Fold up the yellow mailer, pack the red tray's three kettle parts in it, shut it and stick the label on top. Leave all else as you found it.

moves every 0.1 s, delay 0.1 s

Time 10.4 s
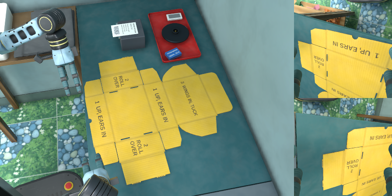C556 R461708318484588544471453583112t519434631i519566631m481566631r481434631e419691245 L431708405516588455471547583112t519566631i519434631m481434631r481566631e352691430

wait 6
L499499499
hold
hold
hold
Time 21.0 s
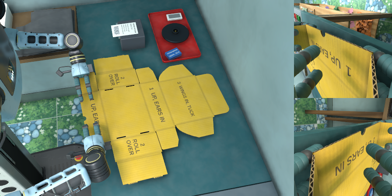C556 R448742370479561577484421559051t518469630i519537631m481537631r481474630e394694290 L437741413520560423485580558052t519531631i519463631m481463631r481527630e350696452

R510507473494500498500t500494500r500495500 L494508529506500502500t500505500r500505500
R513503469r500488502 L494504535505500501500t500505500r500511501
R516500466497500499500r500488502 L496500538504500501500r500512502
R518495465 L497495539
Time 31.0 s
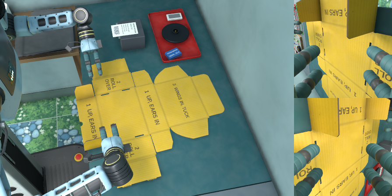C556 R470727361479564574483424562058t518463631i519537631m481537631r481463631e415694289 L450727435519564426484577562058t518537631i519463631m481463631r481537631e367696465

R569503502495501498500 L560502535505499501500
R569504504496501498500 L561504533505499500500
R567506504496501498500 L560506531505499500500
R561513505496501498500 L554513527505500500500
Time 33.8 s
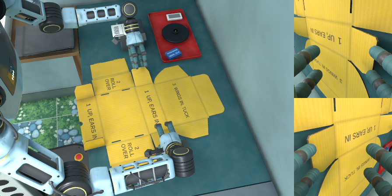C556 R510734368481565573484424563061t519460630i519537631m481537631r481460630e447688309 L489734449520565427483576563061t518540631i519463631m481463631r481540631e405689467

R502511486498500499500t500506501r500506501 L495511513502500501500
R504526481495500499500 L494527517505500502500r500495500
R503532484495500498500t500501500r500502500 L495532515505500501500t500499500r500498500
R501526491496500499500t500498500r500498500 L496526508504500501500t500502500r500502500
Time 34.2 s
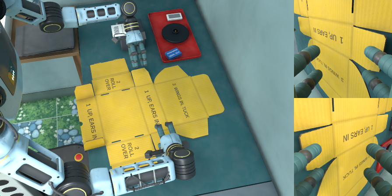C556 R511738365481566573483425564054t519466631i519537631m481537631r481466631e448687309 L488738452519566428483575564054t518534631i519463631m481463631r481534631e406688467

Rt500497500r500497500 Lt500503500r500503500
Lr500503500
hold
hold
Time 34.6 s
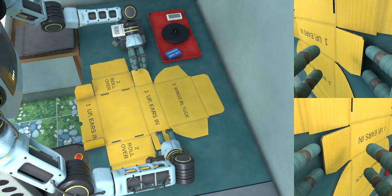C556 R511743364481568571483427566057t519464631i519537631m481537631r481464631e449687309 L487743453519568429482573566057t518536631i519463631m481463631r481536631e407688467

hold
R497500504 L500499496
R496499508 L501499492
R496494509502500500500 L501494491498500499500
R496488507504500501500 L500488492496500498500
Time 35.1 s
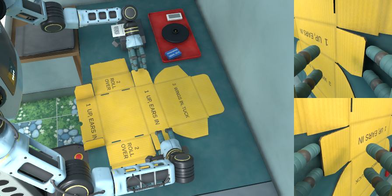C556 R511743365481568571483427566058t519463631i519537631m481537631r481463631e448687310 L488743452519568429482573566058t518537631i519463631m481463631r481537631e407688467

R496481508506500502500 L501481491494500498500
R496476510508500502500 L501476489492500497500
R495474514509500503500 L503474485491500497500
R494474516510500503500 L503474483490500497500
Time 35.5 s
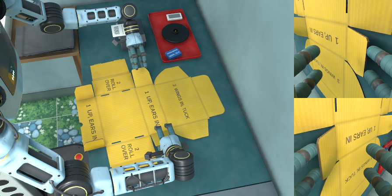C556 R510736368480563575484422561058t519462631i519537631m481537631r481462631e447688310 L489736449520563425484578561058t518538631i519463631m481463631r481538631e405689466

R493476519510500503500t499501500 L504476480490500497500
R492479522510500502500 L505480477490500498500
R491483526510500503500 L506484473490500497500
R491488530510500503500 L508489470490500497500
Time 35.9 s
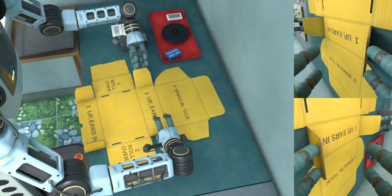C556 R508729375479554581487416552058t518463631i519537631m481537631r481462631e446689311 L490729442522554419486584552058t518537631i519463631m481463631r481537631e405690464

R490495534509500502500 L509495466491500497500
R489501535508500502500 L509501465493500498500r500499501
R489508535t501501500 L509508464495500499500
R489514533 L508514466
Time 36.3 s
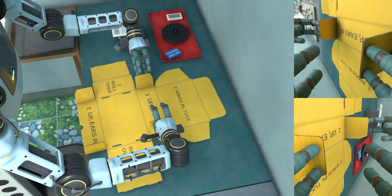C556 R505729386477546586488411545058t518463631i519537631m481537631r481463631e445691317 L493729431523546414488589545058t518537631i519463631m481463631r481537631e407691459

R490519530499500500500 L507519469501500500500
R491523527497500499500 L506523472503500501500
R492525522496500498500 L505525477504500501500
R494524517496500498500 L504524482504500501500r500501500
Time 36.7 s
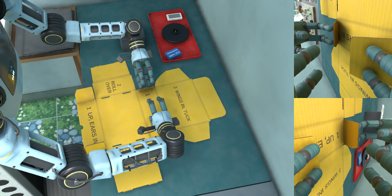C556 R503736395477547585488412546057t519463631i519537631m481537631r481463631e446691323 L496736422523548415487588546058t518537631i519463631m481463631r481535632e410692454

R495517511497500499500 L502517488
R497510505 L501510494r500502499
hold
hold
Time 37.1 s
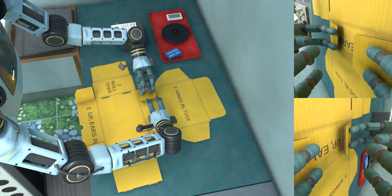C556 R502740398477550584487413548057t519463631i519537631m481537631r481463631e446690325 L496740420522550416487587548057t518537631i519463631m481463631r481536631e411691452

Lt500501500r500501500
Rt500499500r500499500
hold
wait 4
R503487486498500499500 L498484503503500501500
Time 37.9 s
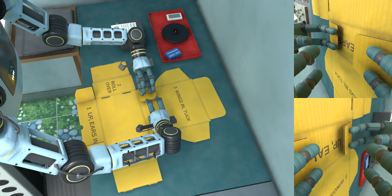C556 R502740398478550584488413548058t519463631i519537631m481537631r481463631e446690325 L496740420522550416487587548058t518537631i519463631m481463631r481537631e412691452

R507475471496500499500 L496470509506500501500
R510468457494500498500 L491465524508500502500
R511469449493500498500 L484470538508500502500
R509475441492500498500 L475478549508500502500
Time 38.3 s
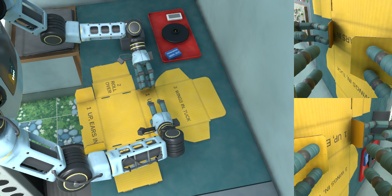C556 R505733387479555581486416553058t519463631i519537631m481537631r481463631e445691317 L495732425522556420485583554058t518537631i519463631m481463631r481537631e407692457

R505482435492499498500 L467484554507500502500
R497486431492499498500 L459488553507500502500
R489490429493499498500 L453492551507501502500
R483494428493500498500 L448496548506501502500
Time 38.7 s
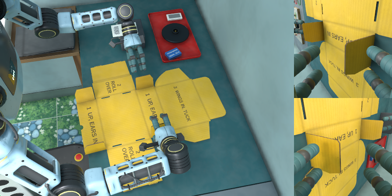C556 R505728366480562576484422560058t519463631i519537631m481537631r481463631e442690304 L484728442521563425484578561058t518537631i519463631m481463631r481537631e397692466

R479498428493500498500 L446500546506501502500
R476503430494499498500 L445504544505501502500
R474507432494499499500 L445508542505501502500
R474515439495499499500 L449516536505500502500e462497510
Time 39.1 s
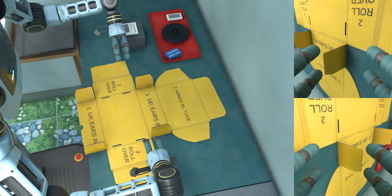C556 R498728344482567571483426565058t519463631i519537631m481537631r481463631e433689290 L467729457520568429483574565058t518537631i519463631m481463631r481537631e383692473

R475523448496499499500 L455524528
R477532463497499500500 L464532518503500501500
R481536476 L473535509
R487528487 L483527503
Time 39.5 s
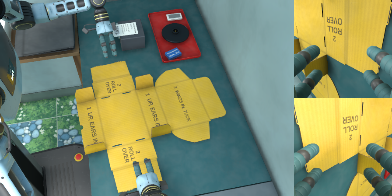C556 R491737331482570569482429568058t519463631i519537631m481537631r481463631e426689284 L455737464519570431482571568058t518537631i519463631m481463631r481537631e374692474

R493516494499500500500 L491517501
R496507498
hold
hold
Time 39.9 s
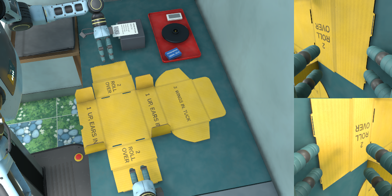C556 R489741329481570569482429568058t519463631i519537631m481537631r481463631e424689284 L453741465519571432482571568058t518537631i519463631m481463631r481537631e373692473

hold
R499506502 L500505497
R499511505500500499500 L501511494500501501500
R499512507 L501512492
R498509508 L502509492
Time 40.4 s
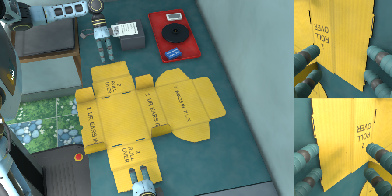C556 R489743330482571568482429568058t519463631i519537631m481537631r481463631e425690285 L453743463518571432482571568058t518537631i519463631m481463631r481537631e374692472

R497505508 L501504492
R496501508 L501500492
R497495506 L501495493
R497490505 L500490494
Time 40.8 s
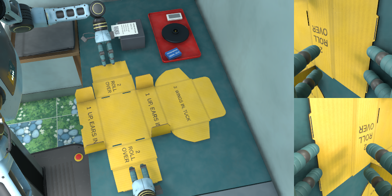C556 R489745332482571568482429568058t519462631i519537631m481537631r481462631e424690286 L454745461518571432482570569058t518538631i519463631m481463631r481538631e374693472

R498484503504500501500t500501500r500501500 L500484496496500499500t500499500r500499500
R499480503508500502500 L500479497492500497500r500497500
R498477503513500504500t499504500r500504500 L500477497487500496500
R498477504517500505500 L500477496483500495500t500496500r500495500
